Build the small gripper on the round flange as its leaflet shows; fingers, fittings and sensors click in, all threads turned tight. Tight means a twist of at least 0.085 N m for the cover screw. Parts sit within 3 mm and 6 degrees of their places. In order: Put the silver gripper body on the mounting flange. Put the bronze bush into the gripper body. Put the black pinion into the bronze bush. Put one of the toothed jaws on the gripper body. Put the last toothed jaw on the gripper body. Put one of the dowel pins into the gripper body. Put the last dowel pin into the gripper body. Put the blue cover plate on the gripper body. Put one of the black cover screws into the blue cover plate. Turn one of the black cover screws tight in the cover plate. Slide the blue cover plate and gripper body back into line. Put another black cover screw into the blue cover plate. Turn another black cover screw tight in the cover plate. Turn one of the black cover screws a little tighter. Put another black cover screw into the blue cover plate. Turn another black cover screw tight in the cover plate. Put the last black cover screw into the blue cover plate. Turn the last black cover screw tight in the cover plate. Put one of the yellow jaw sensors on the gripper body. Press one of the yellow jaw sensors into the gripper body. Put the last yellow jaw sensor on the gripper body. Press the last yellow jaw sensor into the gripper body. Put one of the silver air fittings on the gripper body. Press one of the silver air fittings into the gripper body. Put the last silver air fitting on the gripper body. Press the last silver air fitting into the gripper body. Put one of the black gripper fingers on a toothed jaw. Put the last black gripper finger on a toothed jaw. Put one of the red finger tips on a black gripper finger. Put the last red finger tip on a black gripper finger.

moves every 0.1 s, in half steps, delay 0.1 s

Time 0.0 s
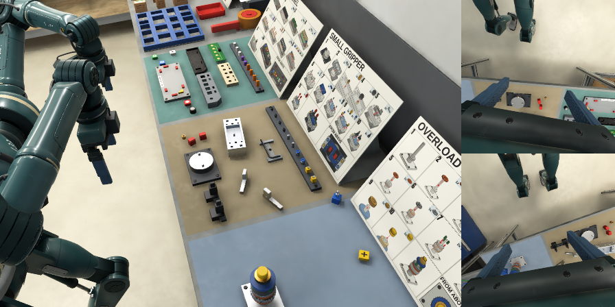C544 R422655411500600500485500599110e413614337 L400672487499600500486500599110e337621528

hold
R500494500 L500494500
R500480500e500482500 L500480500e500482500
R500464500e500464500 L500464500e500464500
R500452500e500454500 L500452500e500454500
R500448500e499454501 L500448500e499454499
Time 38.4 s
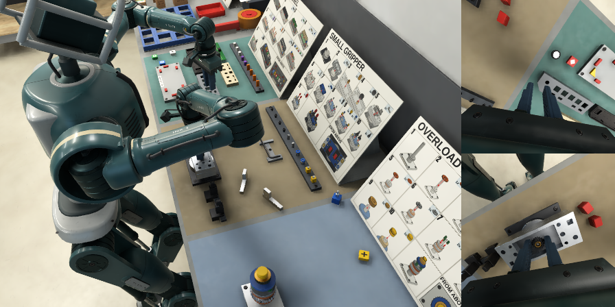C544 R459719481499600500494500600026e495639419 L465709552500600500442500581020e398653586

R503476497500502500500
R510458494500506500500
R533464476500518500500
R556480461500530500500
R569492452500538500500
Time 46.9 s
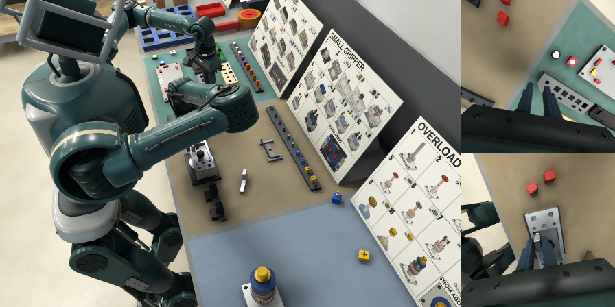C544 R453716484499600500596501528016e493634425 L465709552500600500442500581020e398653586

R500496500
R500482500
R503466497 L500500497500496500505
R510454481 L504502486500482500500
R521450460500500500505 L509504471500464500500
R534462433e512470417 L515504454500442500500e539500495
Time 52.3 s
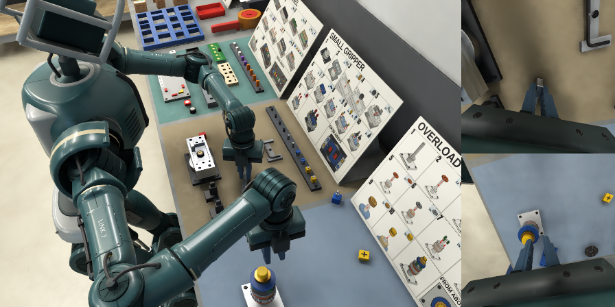C544 R510692372500600500596500528021e450647327 L493726463501600498598499481011e460672532

L478408509500554500500
L475424511500570500500
L471452512501578501500
L469470514501582501500
L469478514501582501500
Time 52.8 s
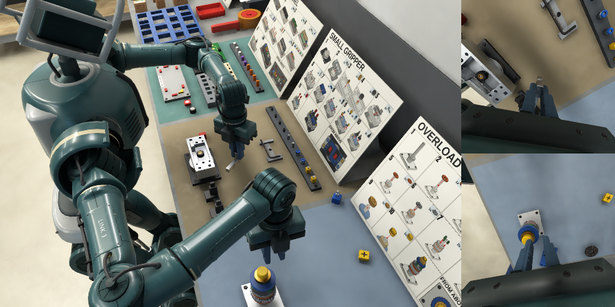C544 R510692372500600500596500528021e450647327 L487708466500600499573499432011e461662537

L469482514501582501500
L469486514500582500500
L471488512500582500500
L471490512500582500500
L469492514500584500500
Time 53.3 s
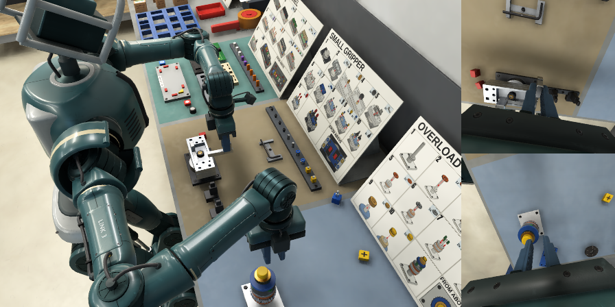C544 R510692372500600500596500528021e450647327 L479704470500600499507499400011e459659542

L469494514500584500500
L469494514501582499500
L471496512501582499500
L471498512500582500500
L471502512501582501500
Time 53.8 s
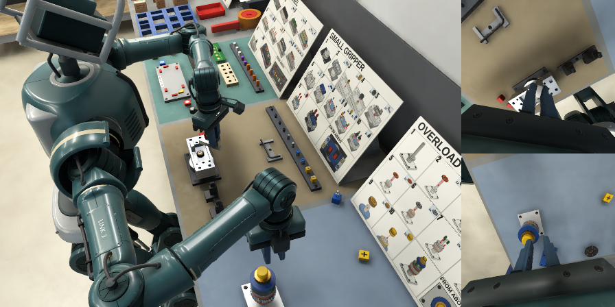C544 R510692372500600500596500528021e450647327 L471703473501600499436500423011e457658547

L471512512501580501500
L472522511500574500500
L483536507499548501500
L493542504
L499530501500504500500
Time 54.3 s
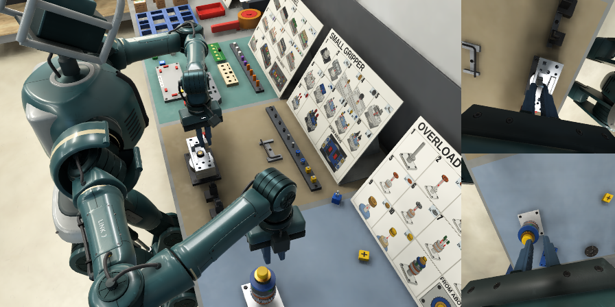C544 R510692372500600500596500528021e450647327 L465708476500600499404499471011e454661551

hold
hold
hold
L498502504
L500506508501502501500
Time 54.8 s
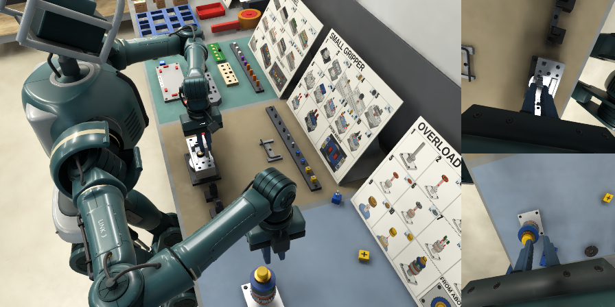C544 R510692372500600500596500528021e450647327 L464711476500600499404500472011e454662551

L498508507
L500508503
hold
hold
hold
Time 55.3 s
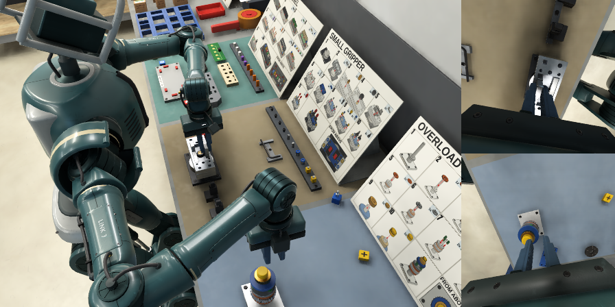C544 R510692372500600500596500528021e450647327 L464713477499600499404499473011e453663552

hold
L500500500
L500506500
L500512500
L500510500
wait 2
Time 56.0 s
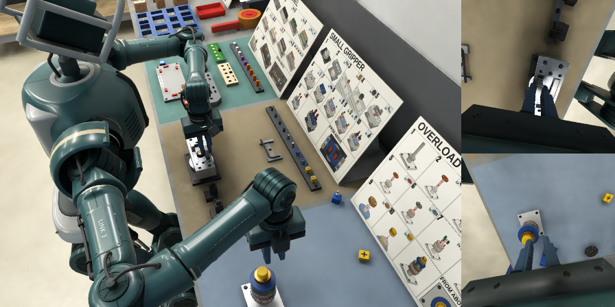C544 R510692372500600500596500528021e450647327 L464715477499600499404499473011e453664552

hold
L500508500
L500516500
L500512500
L500504500
hold
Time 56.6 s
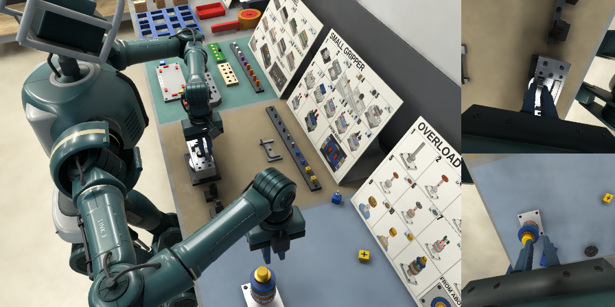C544 R510692372500600500596500528021e450647327 L464717477499600499404499473011e453665552

hold
L501502501
hold
hold
L503502500501500499510
L503502500501500499505
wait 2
L499498501
L499482501
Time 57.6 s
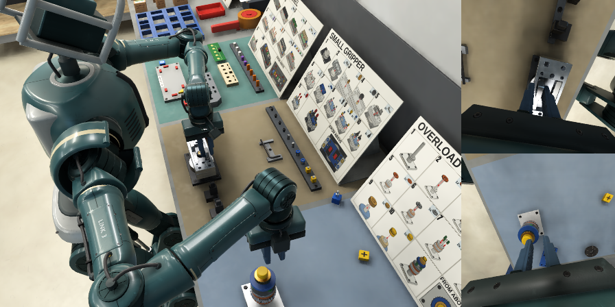C544 R510692372500600500596500528021e450647327 L465717477500600500404500473016e453665551

L504464502
L519452507
L539454516499500501507
L568476531
L591502542
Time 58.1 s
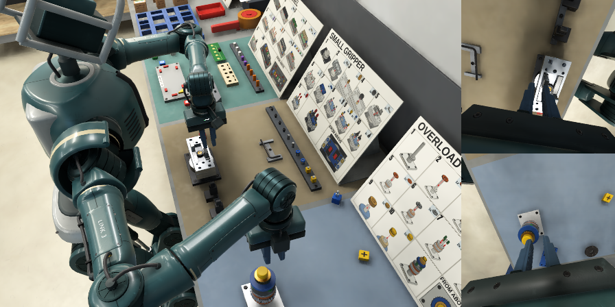C544 R510692372500600500596500528021e450647327 L470707480500600499404499473021e453659553

L601516547
L601522547
L601524544
L601524544
L602524546
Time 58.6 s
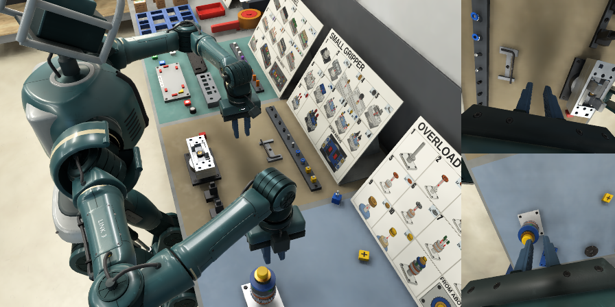C544 R510692372500600500596500528021e450647327 L497712492499600499404499473023e454660552

L602526546
L601528544500498500500
L594528542
L575526533
L552524523
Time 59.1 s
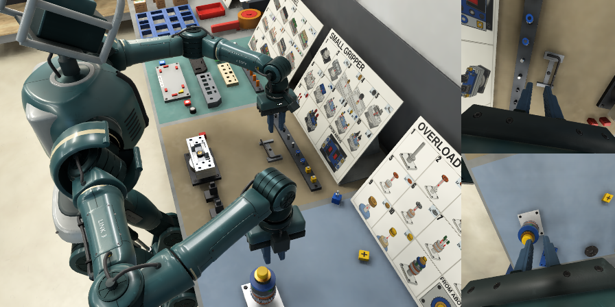C544 R510692372500600500596500528021e450647327 L523718503499600499404498472023e460660541

L528516510
L510506502
hold
hold
hold
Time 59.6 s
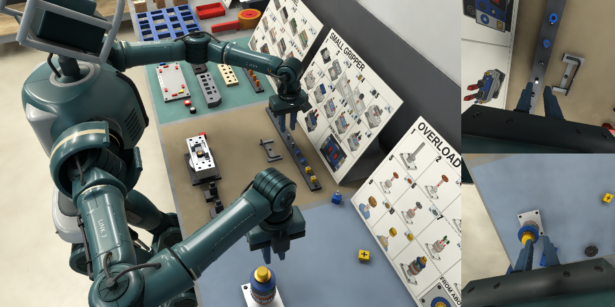C544 R510692372500600500596500528021e450647327 L528721505499600499404499472023e461661538

L501518501
L501534501
L500538500
L500532500501500499500
L500520500
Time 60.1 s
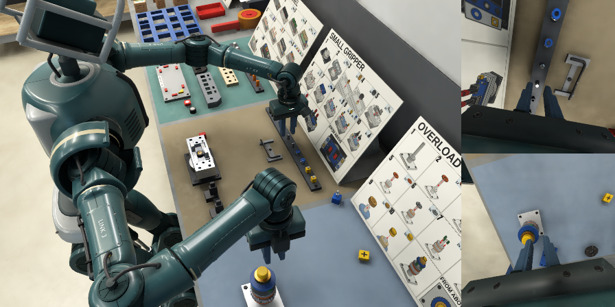C544 R510692372500600500596500528021e450647327 L528727506499600499404499472023e461664537

L500508500
hold
L500500500500500500478
hold
L500500500
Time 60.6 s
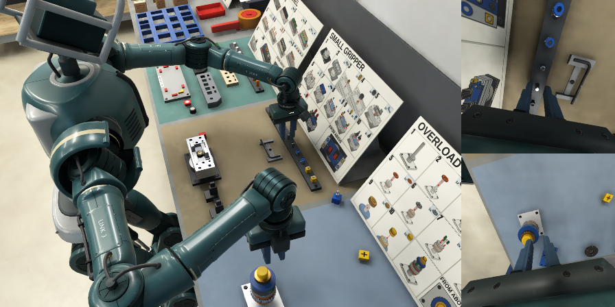C544 R510692372500600500596500528021e450647327 L528729506500600500404500472016e461665537

hold
hold
hold
hold
hold
L496478498
